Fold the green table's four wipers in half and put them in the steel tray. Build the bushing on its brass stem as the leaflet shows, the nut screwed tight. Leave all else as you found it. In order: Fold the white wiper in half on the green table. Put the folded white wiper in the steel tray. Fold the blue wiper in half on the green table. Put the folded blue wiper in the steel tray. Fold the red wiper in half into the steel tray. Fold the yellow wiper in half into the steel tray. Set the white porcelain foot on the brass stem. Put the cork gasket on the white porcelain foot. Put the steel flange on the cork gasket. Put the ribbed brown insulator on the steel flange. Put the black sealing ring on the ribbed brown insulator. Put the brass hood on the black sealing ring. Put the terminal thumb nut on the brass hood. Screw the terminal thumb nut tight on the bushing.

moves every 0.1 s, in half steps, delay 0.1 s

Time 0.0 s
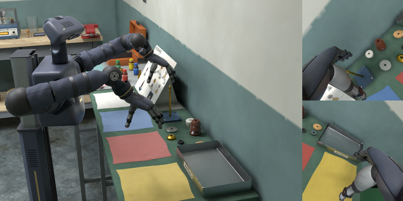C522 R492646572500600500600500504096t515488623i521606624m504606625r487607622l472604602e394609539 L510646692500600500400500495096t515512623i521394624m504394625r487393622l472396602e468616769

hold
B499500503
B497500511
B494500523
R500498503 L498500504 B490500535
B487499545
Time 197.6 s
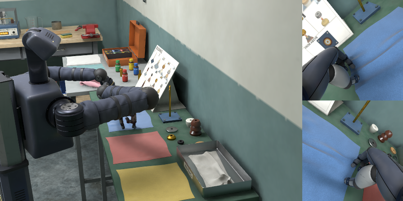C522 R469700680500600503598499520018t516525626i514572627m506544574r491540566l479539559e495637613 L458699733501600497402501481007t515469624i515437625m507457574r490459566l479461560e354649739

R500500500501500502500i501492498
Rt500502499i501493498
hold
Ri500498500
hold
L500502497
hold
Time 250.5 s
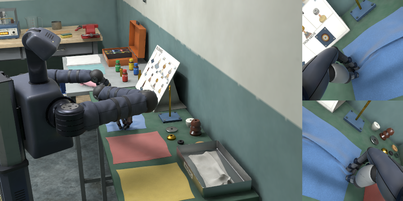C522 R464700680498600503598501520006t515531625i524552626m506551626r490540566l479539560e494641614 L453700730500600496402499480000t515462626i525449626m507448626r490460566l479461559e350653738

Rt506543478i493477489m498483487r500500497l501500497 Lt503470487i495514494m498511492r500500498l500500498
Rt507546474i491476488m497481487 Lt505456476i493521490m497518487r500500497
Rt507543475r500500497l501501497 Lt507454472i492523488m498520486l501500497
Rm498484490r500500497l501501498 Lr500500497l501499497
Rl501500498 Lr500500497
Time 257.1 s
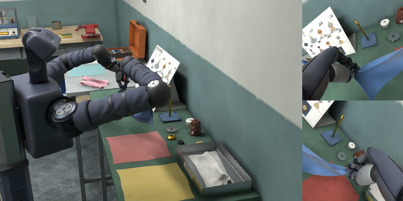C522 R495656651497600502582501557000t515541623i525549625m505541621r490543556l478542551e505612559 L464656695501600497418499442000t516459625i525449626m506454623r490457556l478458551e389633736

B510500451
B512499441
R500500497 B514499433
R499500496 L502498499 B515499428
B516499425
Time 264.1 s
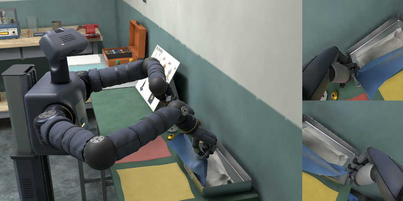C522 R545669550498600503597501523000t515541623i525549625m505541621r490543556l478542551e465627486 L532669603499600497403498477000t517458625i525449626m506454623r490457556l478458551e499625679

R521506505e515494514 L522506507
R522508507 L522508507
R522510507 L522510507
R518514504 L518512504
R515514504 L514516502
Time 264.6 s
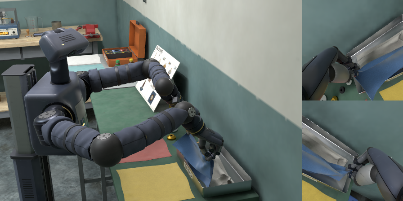C522 R550671552498600503597501523000t515541623i525549625m505541621r490543556l478542551e469627489 L538671604499600497403498477000t517458625i525449626m506454623r490457556l478458551e499627680

R508516501 L506516501
R499516498 L497516500e500500503
R489516498 L489516498
R483514497 L485514496
R482514496 L482514496
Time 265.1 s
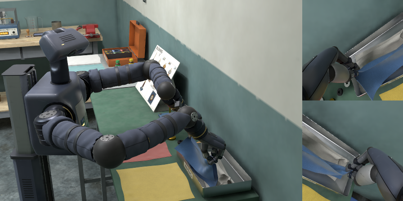C522 R552675552498600503597501523000t515541623i525549625m505541621r490543556l478542551e469629490 L539675604499600496403499477000t517458625i525449626m506454623r490457556l478458551e499628680

R482512496 L482512496
R482508496 L482508496
R482506496 L482506496
R485504496 L483504497
R489502498 L489502498
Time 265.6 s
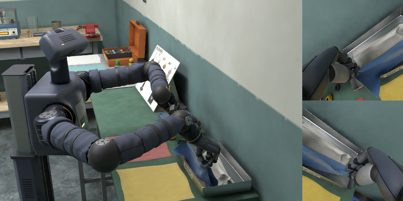C522 R547678551498600503597501523000t515541623i525549625m505541621r490543556l478542551e466630487 L535678603500600496403499477000t517458625i525449626m506454623r490457556l478458551e499630679

R494500499
hold
hold
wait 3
R503502500 L501502502
R507504503 L507506503
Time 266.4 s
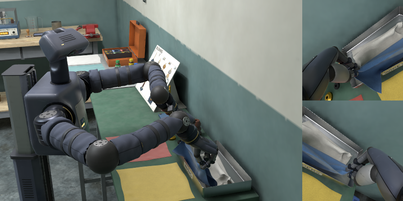C522 R545678551498600503597501523000t515541623i525549625m505541621r490543556l478542551e465630486 L533678603499600497403499477000t517458625i525449626m506454623r490457556l478458551e499630679

R511506505 L512508503
R515508504 L516508506
R521508505 L519506506
R522506507 L522506507
R522506507 L523506505499500498500
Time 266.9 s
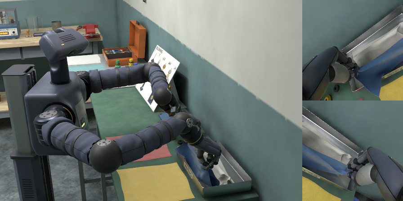C522 R549680551498600503597501523000t515541623i525549625m505541621r490543556l478542551e468631488 L536680604499600497403498477000t517458625i525449626m506454623r490457556l478458551e499631680

R522508507 L523506505
R523508505 L521508505
R522510504 L521512505
R519512506 L521514505
R518514504e516498516 L521514505
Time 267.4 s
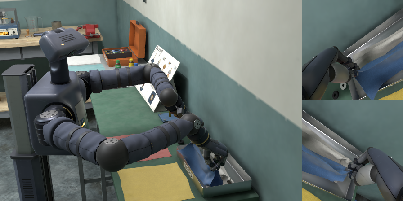C522 R555682553498600503597501523000t515541623i525549625m505541621r490543556l478542551e472632492 L543682605500600496403499477000t517458625i525449626m506454623r490457556l478458551e499633680

R521514505 L519514506
R521514505 L519514506
R518516504 L519516506
R518514504 L518514504
R518514504 L518514504
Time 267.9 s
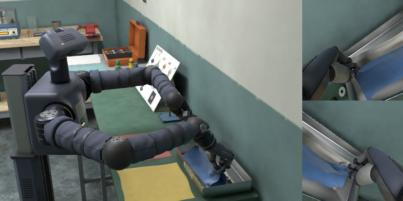C522 R560686554498600503597501523000t515541623i525549625m505541621r490543556l478542551e475633496 L548686606500600496403499477000t517458625i525449626m506454623r490457556l478458551e500635680

R519514506 L520514503
R519514506 L518516504
R518516504 L518516504
R517518503 L518516504e502504496
R517518503 L515516504e500502497
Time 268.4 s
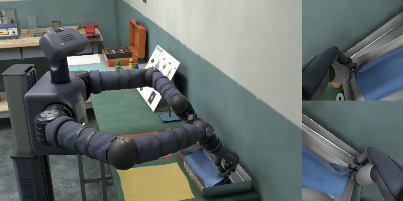C522 R566690556498600503597501523000t515541623i525549625m505541621r490543556l478542551e479635499 L553691608500600496403499477000t517458625i525449626m506454623r490457556l478458551e500638680

R515516504 L515516504
R513514505 L512514503
R510510503 L510512503
R506508501 L507508503
R503504500
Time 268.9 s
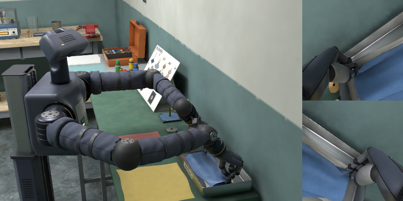C522 R569695556498600503597501523000t515541623i525549625m505541621r490543556l478542551e481638503 L557695608500600496403499477000t517458625i525449626m506454623r490457556l478458551e500639679

hold
L500500500
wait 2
R501502502 L503502500
R503506500 L506504501
R506508501 L506506501500498500500
R506506501 L506506501
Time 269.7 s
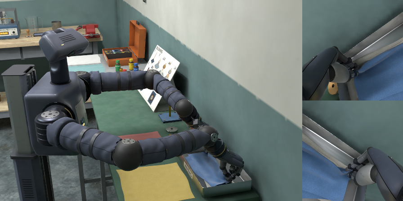C522 R570696557498600503597501523000t515541623i525549625m505541621r490543556l478542551e482639503 L558696609500600496403499477000t517458625i525449626m506454623r490457556l478458551e500640679

L503504500
hold
hold
L500500500500502500500
R502498499t505530484i494485492m499495495r500499501l500499501 Lt503466481i494517492m499509493r500500502l500501501
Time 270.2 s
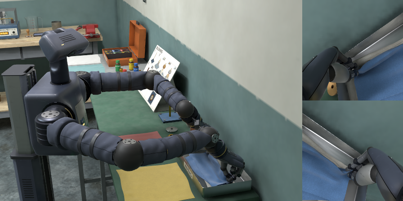C522 R571696557498600503597501523000t515541623i525549625m505541621r490543556l478542551e482639504 L559696609500600496403499476000t517458625i525449626m506454623r490457556l478458551e500640678

Rt502508496i498501499m501511502r500498504l501499504 Lt500491494i498500498m500493499r500501504l501502503
Rt501489501i500516501m502522504r500499506l501498507 Lt498511499i500487499m501481502r500502508l501502507
Rt500484501i500517500m500518503r500499505l500499504 Lt498516500i500486500m501480503r500501505l500501505
Rt499480502i499515498m501523504 Lt497519501i499486499m501481504l500501503
Rt499490501i499507499m499510501r500500502l500500502 Lt499511500i499493499m500491501r500500502l500500502
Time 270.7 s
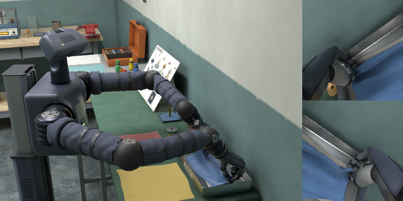C522 R571696557498600503597501523010t516535623i525562626m507559624r490541562l479540557e482639504 L559696609500600496403499477011t516465624i524439625m506439624r490459563l479461557e500640678

Rt500498501i499501500m500504501r500500502 Lt500503500i500499499m500499500
Ri500498500 Lt500499500r500500502
Ri500498500r500500502l500500501 Lm500503500r500500502l500500501
Rt500501500
Rr500499501 Lt500499500r500501501
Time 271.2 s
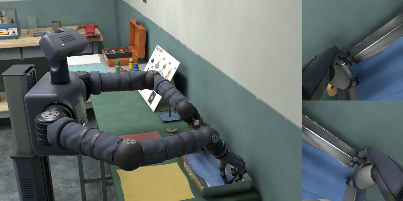C522 R571696557498600503597501523026t515527625i524567625m506567625r490541565l478540559e482639504 L559696609500600496403499477026t515474624i524433625m507433625r490459566l478461559e500640678

R500498500r500499501l501499501 L500498500
R503490500 L500490500
R503480500 L503478500
R504468502500498503500e503480505 L504466502e501492502
R501460502e501474504 L501460502e502476499
R497456502500500500500 L497456502501500502500
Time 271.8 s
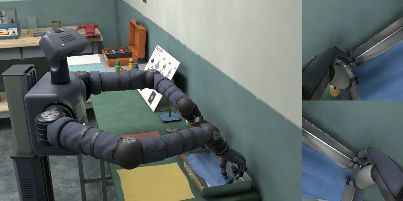C522 R572692557498600503597502523025t515527625i524567625m506567625r490540566l479539560e483637505 L559692609500600496403499477025t515473624i524433625m507433625r490460566l478461559e500639678

R487456502 L488454501
R476454500 L474456501
R463458500 L462458502
R454460501 L454460501
R451464503 L450464502
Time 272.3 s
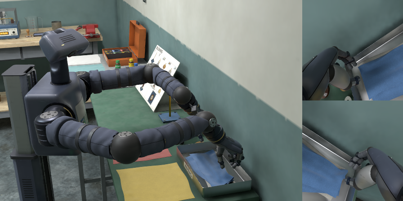C522 R567681557498600503597501523025t515527625i524567625m506567625r490540566l479539560e480631501 L554681609499600496403499477025t515473624i524433625m507433625r490460566l478461559e499632681

R451470503 L451470503
R452476505 L452478505e494482516
R454480508 L454482508e493480517
R454482511 L454482511
R452484515e481484484 L453484514
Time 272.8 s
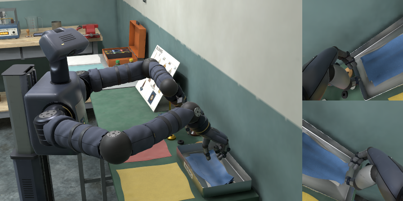C522 R554673558498600503597501523025t515527625i524567625m506567625r490540566l479539560e473627494 L541673610500600496403499477025t515473624i524433625m507433625r490460566l478461559e498627685

R453484517e483480487 L453484517
R451488520e487490489 L451486520
R449490522 L449488522
R452492522 L452492522
R456494521 L458494520
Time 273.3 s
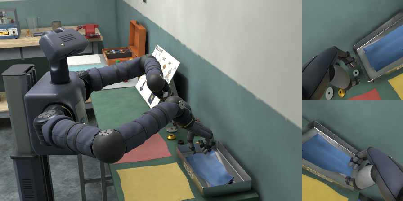C522 R541669563498600503597501523025t515527625i524567625m506567625r490540566l479539560e469624491 L528669615500600496403499477025t515473624i524433625m507433625r490460566l478461559e495625692

R466496517 L466496517
R477498512 L475498513
R487498507 L487500507
R496500501
hold
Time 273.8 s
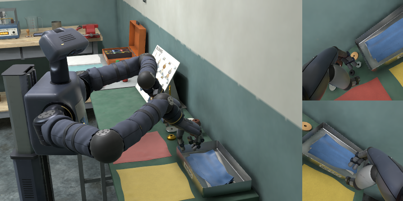C522 R533668567498600503597501523025t515527625i524567625m506567625r490540566l479539560e468624490 L520668619499600496403499477025t515473624i524433625m507433625r490460566l478461559e493625696

hold
B499500501
B492500510
B480500527
R495496503 B467499546
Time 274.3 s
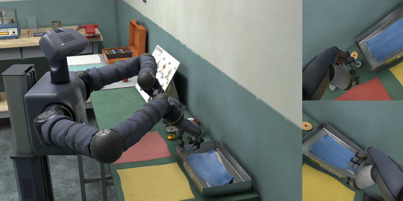C522 R532669568497600503597502524025t515527625i524567625m506567625r490540566l479539560e468624490 L520669620499600497403498476025t515473624i524433625m507433625r490460566l478461559e491625697

L489496505 B458498559
R493494507 L490496507 B454497564
B456497560
B463498549
B475499531
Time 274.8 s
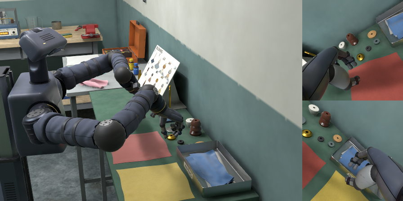C522 R515668596497600502590502543025t515527625i524567625m506567625r490540566l479539560e469624506 L492668644500600496410499457025t515473624i524433625m507433625r490460566l478461559e450625713

L507502495 B489499513
R507504495
L509504499
R502502499
hold
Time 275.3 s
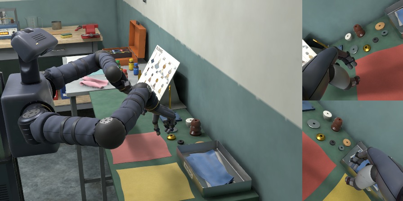C522 R510669601497600502588502548025t515527625i524567625m506567625r490540566l479539560e468624510 L484669649500600496412498452025t515473624i524433625m507433625r490460566l478461559e438625715

hold
hold
hold
hold
hold
